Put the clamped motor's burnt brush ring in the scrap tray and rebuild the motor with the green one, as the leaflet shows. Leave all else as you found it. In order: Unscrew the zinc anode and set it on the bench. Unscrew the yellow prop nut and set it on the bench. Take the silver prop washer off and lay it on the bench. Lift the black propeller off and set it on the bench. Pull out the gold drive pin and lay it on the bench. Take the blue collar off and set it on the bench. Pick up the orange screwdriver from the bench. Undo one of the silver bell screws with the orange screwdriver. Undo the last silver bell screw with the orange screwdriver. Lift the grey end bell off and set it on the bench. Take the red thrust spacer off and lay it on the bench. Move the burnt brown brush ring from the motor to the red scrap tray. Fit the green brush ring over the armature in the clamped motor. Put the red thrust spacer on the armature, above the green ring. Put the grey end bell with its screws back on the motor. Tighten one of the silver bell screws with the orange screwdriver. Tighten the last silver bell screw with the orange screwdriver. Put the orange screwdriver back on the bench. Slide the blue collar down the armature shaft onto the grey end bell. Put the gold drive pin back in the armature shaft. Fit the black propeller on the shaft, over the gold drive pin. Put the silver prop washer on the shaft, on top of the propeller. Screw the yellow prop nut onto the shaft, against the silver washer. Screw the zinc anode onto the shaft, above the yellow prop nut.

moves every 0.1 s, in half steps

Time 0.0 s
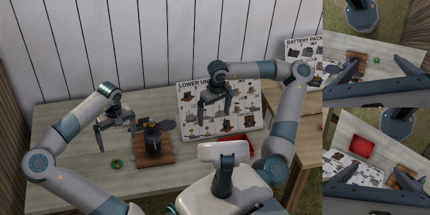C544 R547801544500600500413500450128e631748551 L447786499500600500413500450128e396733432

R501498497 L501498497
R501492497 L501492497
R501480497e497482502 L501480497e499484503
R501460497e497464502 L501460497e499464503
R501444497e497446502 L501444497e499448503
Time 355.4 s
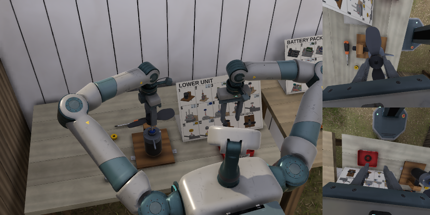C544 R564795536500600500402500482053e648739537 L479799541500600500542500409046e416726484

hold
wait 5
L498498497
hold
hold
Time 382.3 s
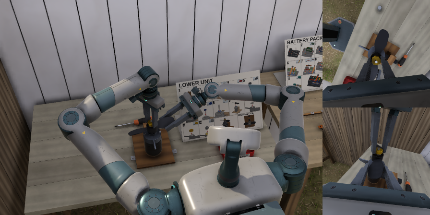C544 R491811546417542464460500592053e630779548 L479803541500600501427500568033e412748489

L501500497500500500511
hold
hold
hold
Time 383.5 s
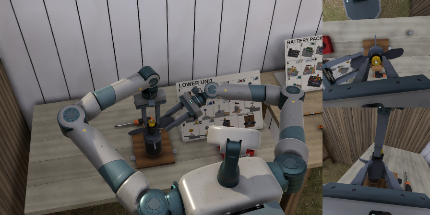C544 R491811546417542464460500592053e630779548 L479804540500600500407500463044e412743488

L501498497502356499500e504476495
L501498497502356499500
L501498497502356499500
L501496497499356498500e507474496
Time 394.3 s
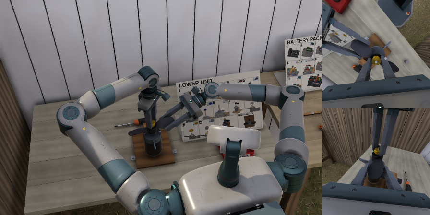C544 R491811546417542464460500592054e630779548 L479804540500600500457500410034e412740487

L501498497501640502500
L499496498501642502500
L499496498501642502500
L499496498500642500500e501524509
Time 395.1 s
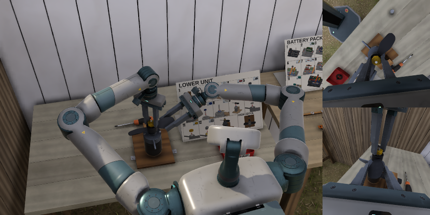C544 R491811546417542464460500592054e630779548 L479804540500600500412500547034e412747489

hold
hold
hold
L501496497500500500510
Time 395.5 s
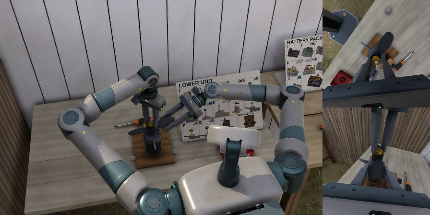C544 R491811546417542464460500592054e630779548 L479804540500600500414500551034e412748489

hold
L501498497500496500500
L501500497500458500500
L501500497500414500500e503484498
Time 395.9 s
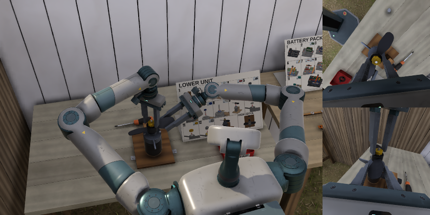C544 R491811546417542464460500592054e630779548 L479803540500600500413500550044e412747489

L501498497500376500500
L501498497500362500500
L501496497502356499500
L501498497502356499500e505478497
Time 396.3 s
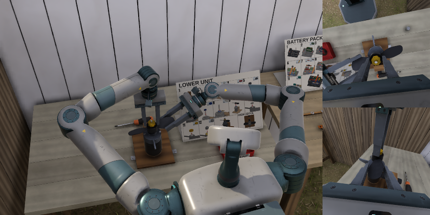C544 R491811546417542464460500592053e630779548 L479803540500600500401500485044e412744488

L502498499500356500500
L502498499500356500500
L502498499499356498500e507472496
L502498499502354499500
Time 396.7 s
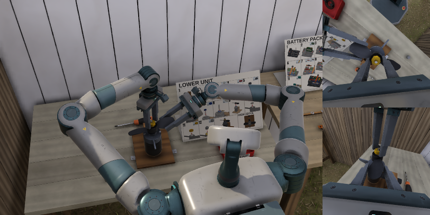C544 R491811546417542464460500592054e630779548 L479803541500600500454500411044e413739487

L501498497502354499500
L501498497500356500500
L501498497500356500500e507476496
L500498500500356500500
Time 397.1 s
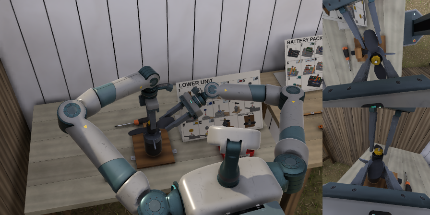C544 R491811546417542464460500592054e630779548 L479804540500600500525500403044e414735486

L499498498502356499500e510468494
L499498498502356499500
L499498498502356499500
L501498497500356500500
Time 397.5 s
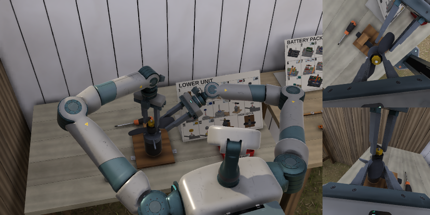C544 R491811546417542464460500592054e630779548 L479804541500600500593500463044e415729484

L502498499500356500500e516466495
L501498497500356500500
L501498497500356500500
L498496497500360500500
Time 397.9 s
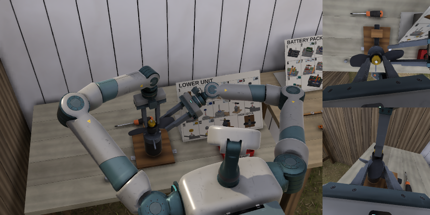C544 R491811546417542464460500592053e630779548 L479804541500600500590500544044e417723483

L499498498500396500500e514474496
hold
hold
L501498497500496500460
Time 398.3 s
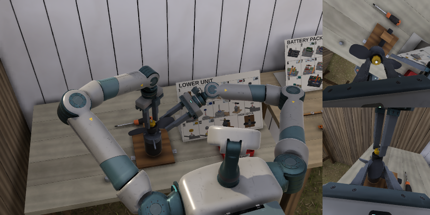C544 R491811546417542464460500592053e630779548 L479803541500600500562500579044e419720482

L501498497500500500460
L501498497500500500466
hold
L501498497500504500500
L501498497500540500500
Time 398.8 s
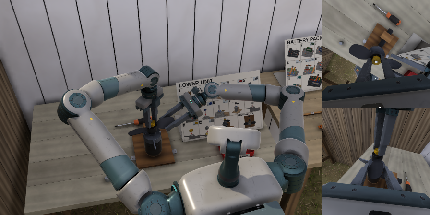C544 R491811546417542464460500592054e630779548 L479803541500600500562500578034e419719482

L501498497500586500500
L501498497500622500500
L501498497500636500500e486538511
L501498497500640500500
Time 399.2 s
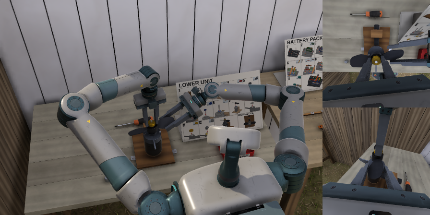C544 R491811546417542464460500592054e630779548 L479804541500600500594500533034e417725484

L502498496500640500500
L501498497500640500500e490536511
L501498497500640500500
L501498497500642500500
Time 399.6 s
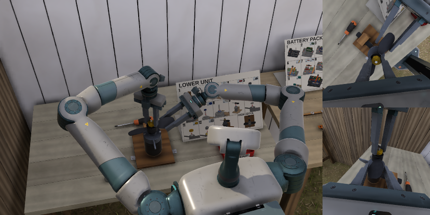C544 R491811546417542464460500592054e630779548 L479804541500600500589500454034e415730485

L500498496500642500500e493534512
L500498496500642500500
L500498496500640500500
L500496496500640500500e498530511
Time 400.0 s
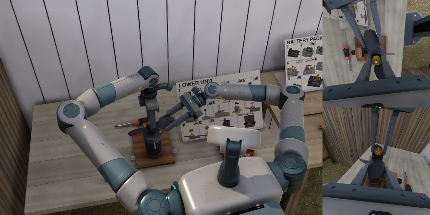C544 R491811546417542464460500592054e630779548 L479804541500600501518500402034e413735486

L501496497500642500500
L501496497499642503500
L501496497499642503500e500526512
L500496496501640502500
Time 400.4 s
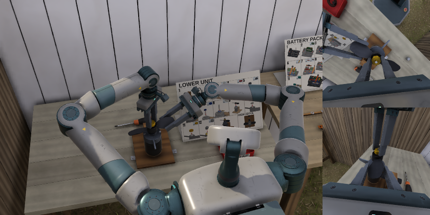C544 R491811546417542464460500592054e630779548 L479804541500600500449500414034e412740487

L500496496500640500500
L500496496500642500500e501524509
L501496497499642503500
L501496497501642502500
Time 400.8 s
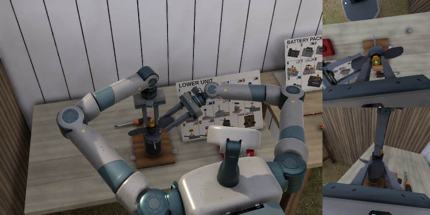C544 R491811546417542464460500592054e630779548 L479804540500600500401500489034e412744488

L501496497501636502500
L499496498500600500500
L501496497500558500500
hold
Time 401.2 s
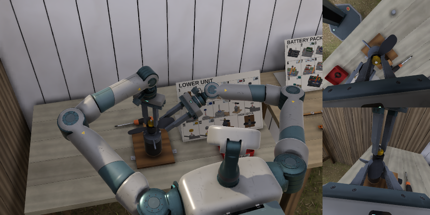C544 R491811545417542464460500592054e630779548 L479804541501600500409501540034e411748489

hold
hold
hold
L501496497500528500500e504496502
L501496497500550500500
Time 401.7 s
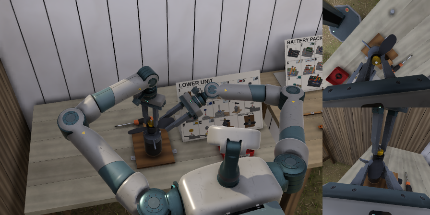C544 R491811545417542463460500592054e630779548 L479804540500600500410500544034e412748489

L501496497501550502500
hold
hold
L501496497500504500500
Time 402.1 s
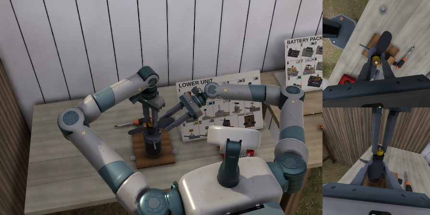C544 R491811545417542463460500592054e630779548 L479804540500600500421500562032e412748489

hold
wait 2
L502496496500502500512
hold
hold
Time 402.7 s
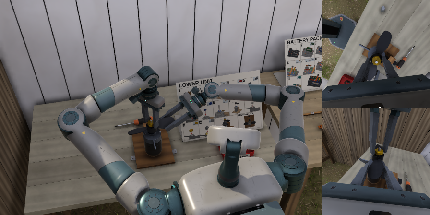C544 R491811546417542464460500592054e630779548 L479804540500600500422500562043e412748489

hold
L499500498500480500500
L499500498500442500500
L501498497500408500500
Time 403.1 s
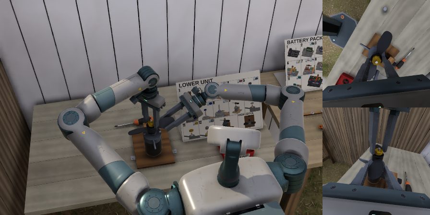C544 R491811546417542464460500592054e630779548 L479803540500600500419500558044e412747489

L501498497500388500500
L501498497500382500500e503482498
L502498499500380500500
L502498499500378500500
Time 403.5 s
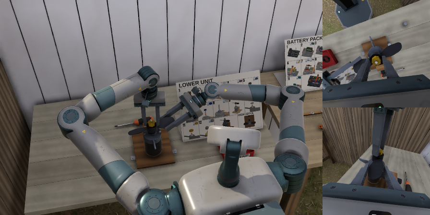C544 R491811546417542464460500592054e630779548 L479803540500600500400500491044e412745489

L501498497500378500500e502480496
L501498497502380499500
L501498497502380499500
L501498497502380499500
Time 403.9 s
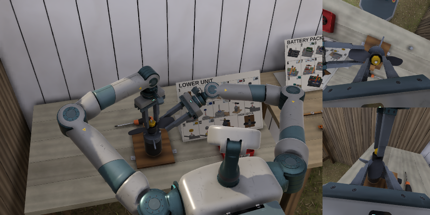C544 R491811546417542464460500592054e630779548 L479803540500600500430500429044e412741488

L502498499499380498500e505480497
L502498499500400500500
L502498499500438500500
L501498497
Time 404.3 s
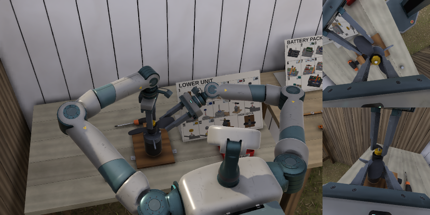C544 R491811546417542464460500592054e630779548 L479804540500600500481500402044e413738487

hold
L499498498500498500460
L501498497500500500460
L501498497500500500466
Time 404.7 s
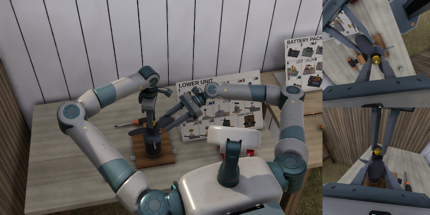C544 R491811546417542464460500592054e630779548 L479803541500600500485500401034e413738487

hold
L501498497500514500500
L501498497500540500500
L501498497500552500500
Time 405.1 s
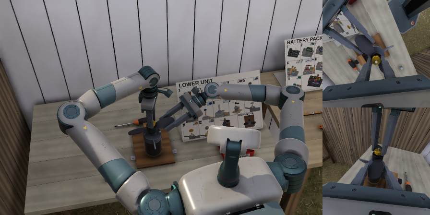C544 R491811545417542463460500592054e630779548 L479803541500600500479500402034e413738487

hold
hold
L501498494500510500500
hold
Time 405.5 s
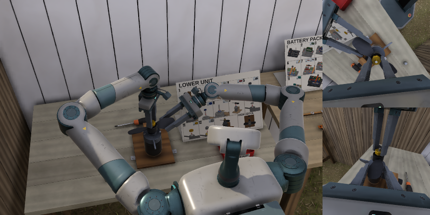C544 R491811545417542463460501592054e630779548 L479803541500600500463500407034e413739487

hold
L501498494499502498510
hold
L501498497500502500500
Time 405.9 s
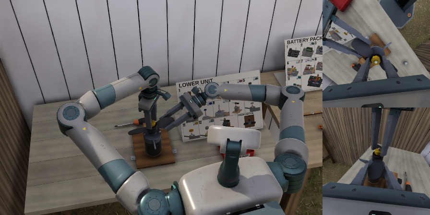C544 R491811546417542464460500592054e630779548 L479803540500600500462500408044e412739487

hold
hold
hold
L501496497
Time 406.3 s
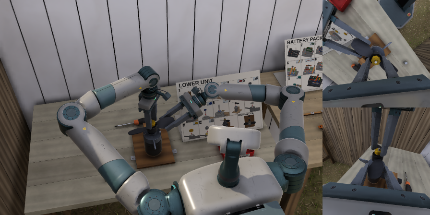C544 R491811546417542464460500592054e630779548 L479803540500600500461500408044e413739487

L501478497
L500458496
L494438494500496500500
L481432486500490500500e497464481
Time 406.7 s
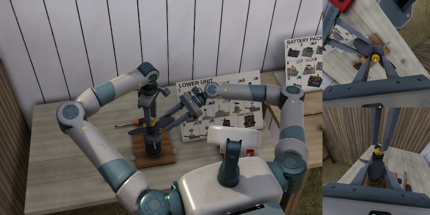C544 R491811546417542464460500592054e630779548 L478797540500600500462500407044e413737486

L456448469500472500500e473472458
L427470449500452500497e448484434
L405490433500436500500e430500417
L393498426499430498500e425508405
